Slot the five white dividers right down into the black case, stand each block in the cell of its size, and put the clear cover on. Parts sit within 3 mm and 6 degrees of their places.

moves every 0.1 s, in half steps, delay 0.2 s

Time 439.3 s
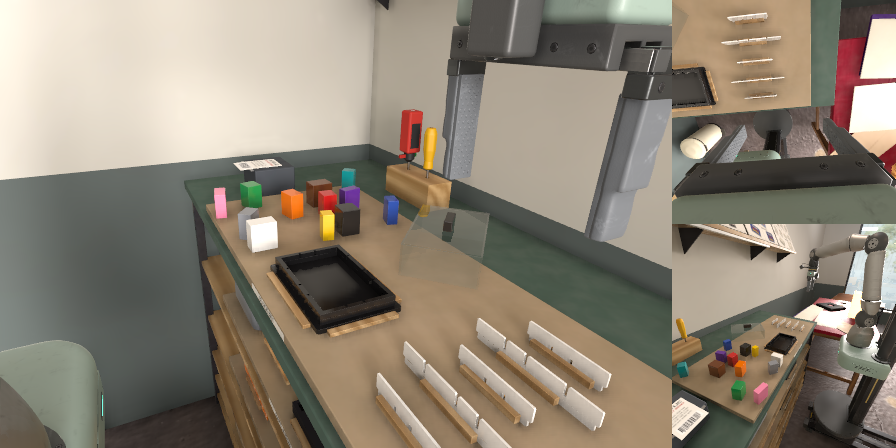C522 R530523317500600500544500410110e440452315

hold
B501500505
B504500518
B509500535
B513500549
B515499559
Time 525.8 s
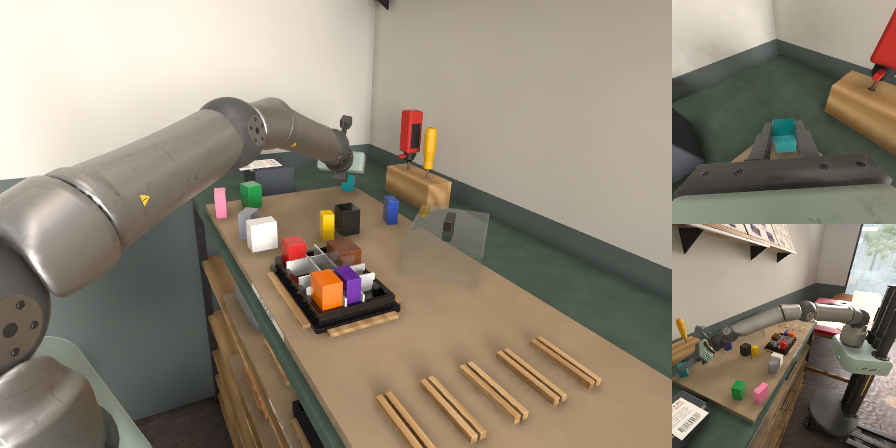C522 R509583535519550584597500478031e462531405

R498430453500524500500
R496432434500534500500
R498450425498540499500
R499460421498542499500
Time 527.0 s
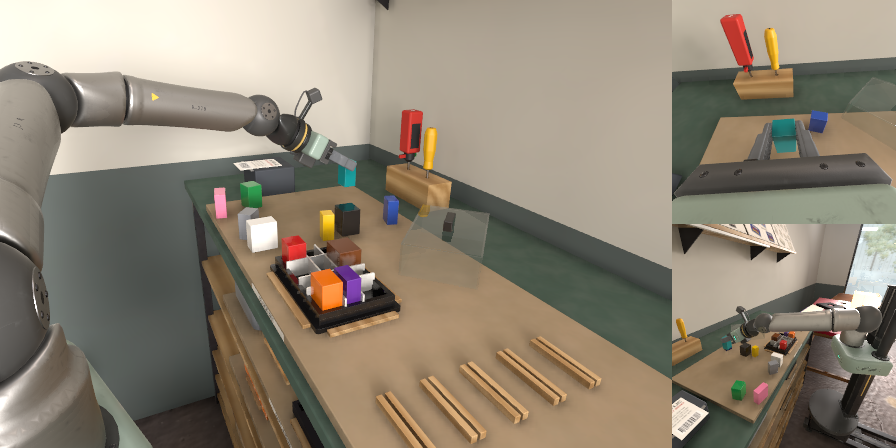C522 R507563481580551532537500407031e393526401

R487498368500568500500
R484500368498568499500
R482500367498568499500
R481500368498568499500
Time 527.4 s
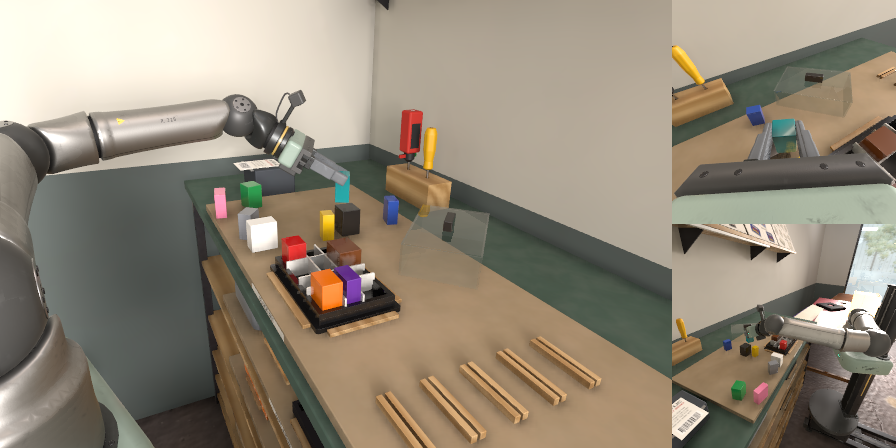C522 R504563451586550490488500401031e385541399

R478498368498568499500e510528506
R477500370500568500500e518526510
R474498373500568500500e524520512
R475498376499566502500
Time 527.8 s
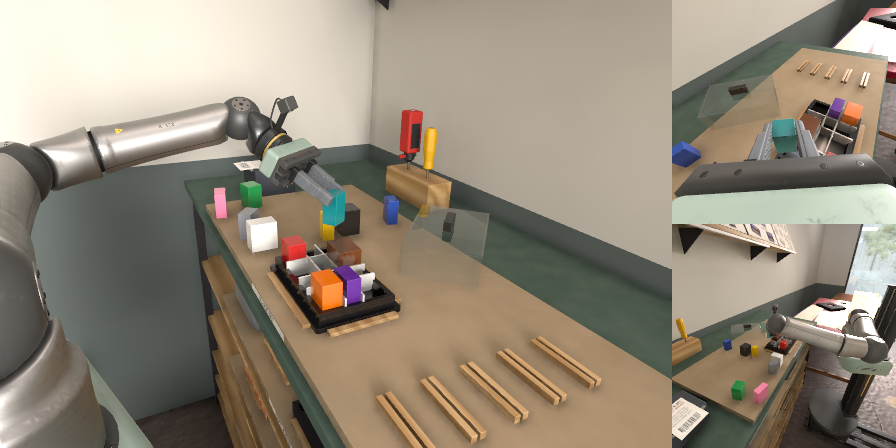C522 R500563426573550454446500416031e385546399

R476500390497558500500
R482502419498544499500
R489502448500530500500
R494508474500516500500
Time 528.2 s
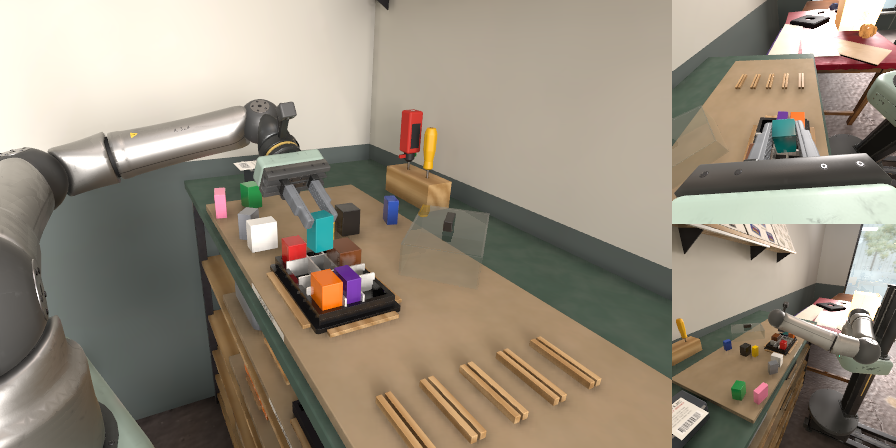C522 R495563399543550425413500450031e390549402

R497512492
R498508499
hold
hold
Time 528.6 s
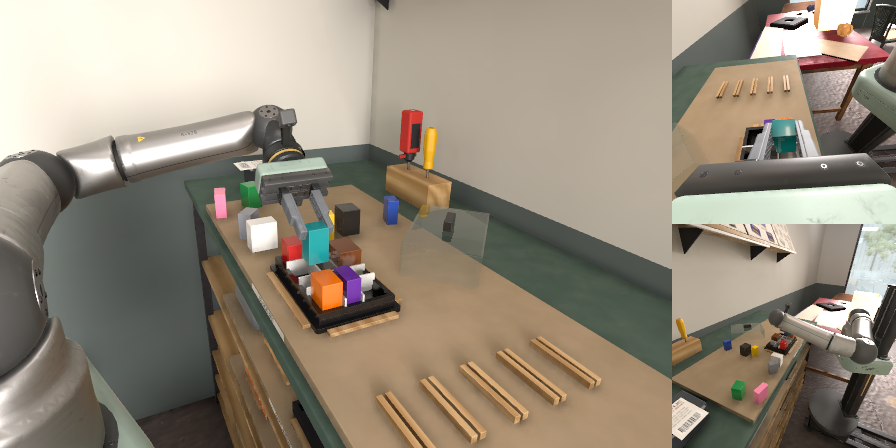C522 R494565396538550422410500456031e391550402

R500510500
R498518499
R498524499
R500528500
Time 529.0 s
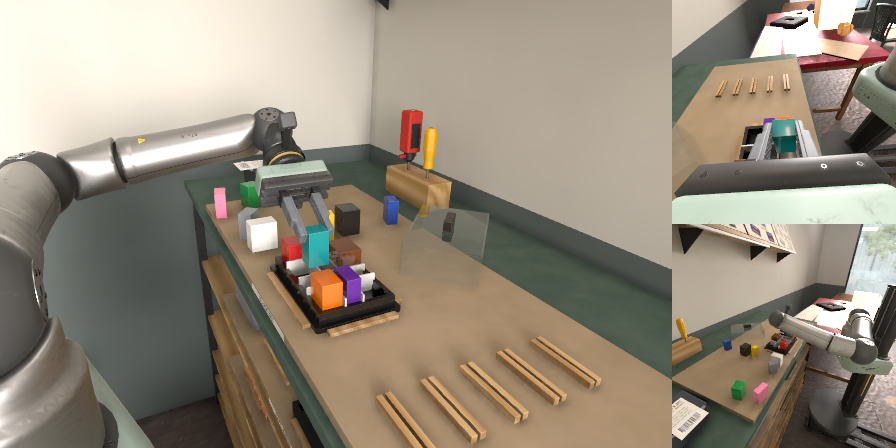C522 R494566396538550422410500457031e391550402

R499530502
R499528502
R502522501
R503518500
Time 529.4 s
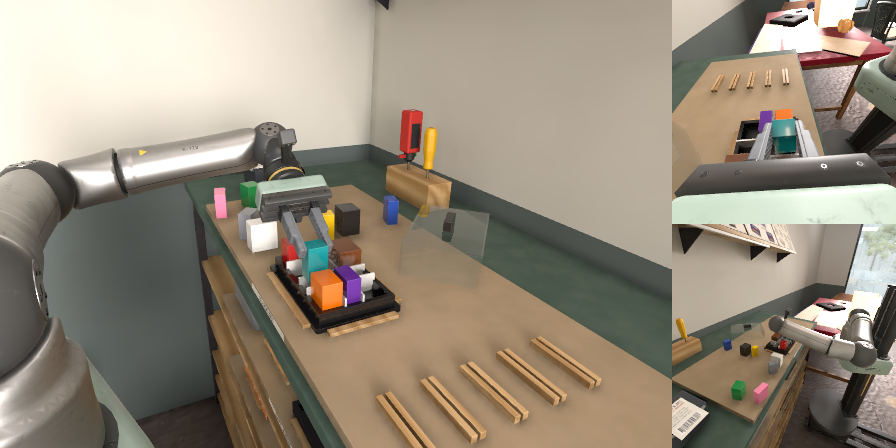C522 R493573396538550422410500457031e391553402

R502524501
R500528500
R500524500e501516498
R498516499e501514498
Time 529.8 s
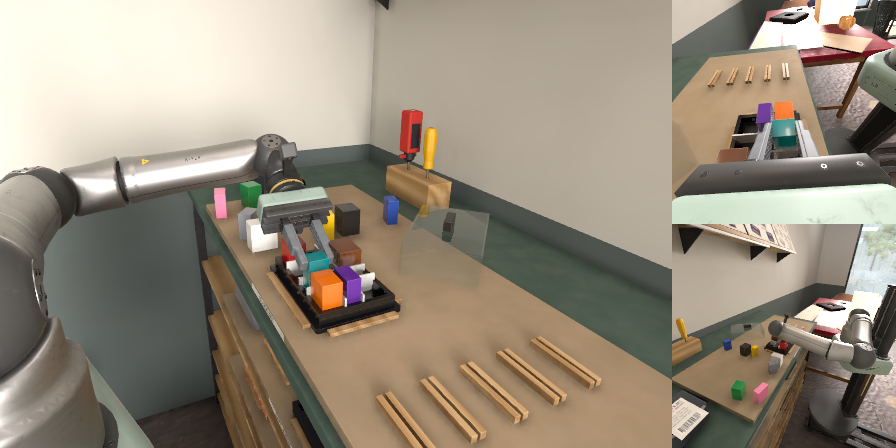C522 R494578396538550422410500456031e391555402

hold
R500502500502500501500
hold
hold
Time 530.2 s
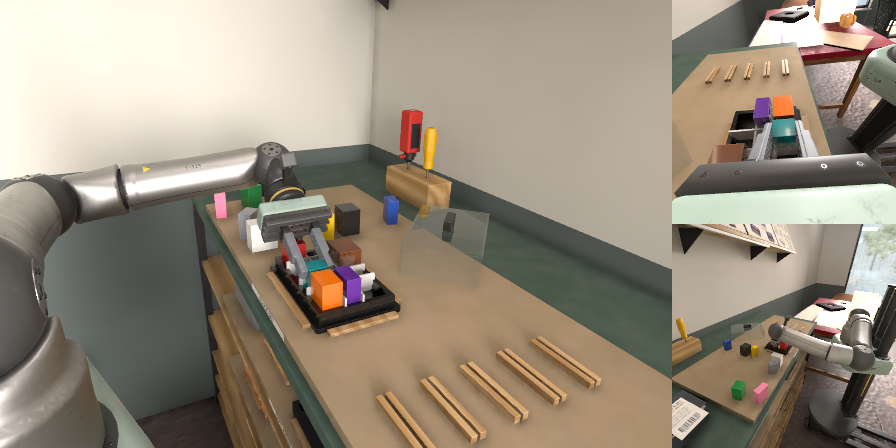C522 R494580396538550422410500456031e391558401

R499494502
R500484500
R500462500
R500442500
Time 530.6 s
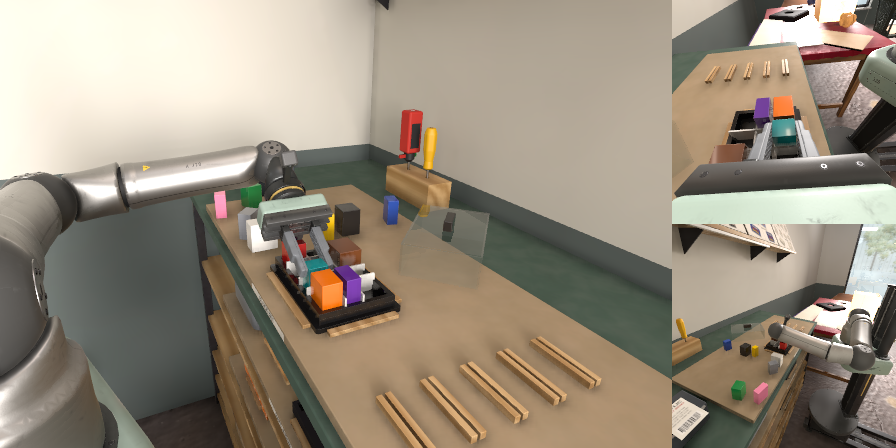C522 R494579396538550422410500456031e391557401

R500438500
R500446500e505480504
R502466501e502492501
R500486500
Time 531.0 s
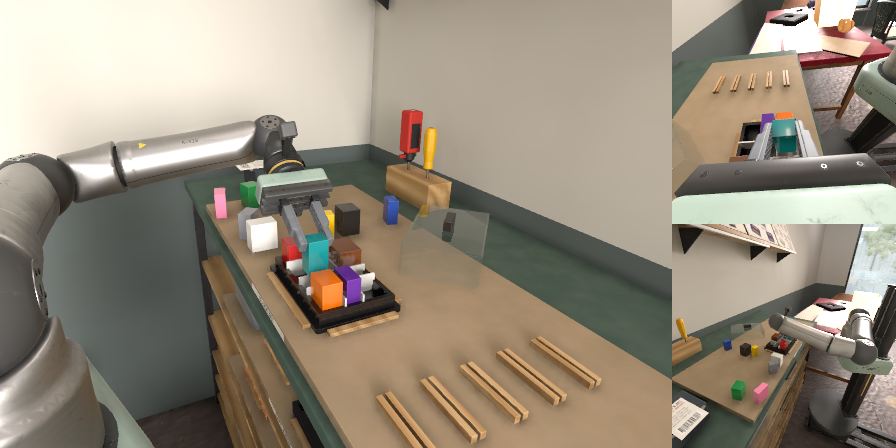C522 R494566396538551423410500456031e391550402

R500496500
hold
hold
R498510499
R498520499498500499500
